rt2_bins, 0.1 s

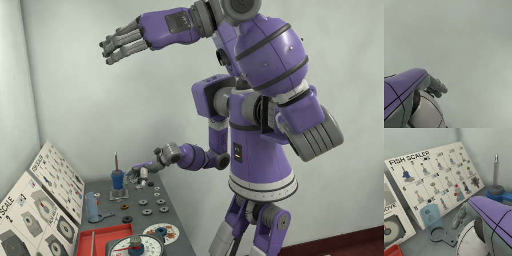R 401 -241 141, 63 28 -72, 39 -92 0, 32, tips 16 15 108, 16 79 109, 6 44 74, -10 40 66. L 511 245 675, 32 -86 -40, -93 -36 3, 96, tips 15 12 123, 21 -106 124, 4 -106 125, -13 -107 122. Base. Camera 686 817 648, -46 -85 -24, -88 48 -1

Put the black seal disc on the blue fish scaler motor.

0 128 128 128 128 128 128 170 128 128 128 128 128 128 128 128 128 128 128 128 128 128 128 128 128 128 0 128 128 128 128 128 128 128 128 128 128 128 128 141 124 128
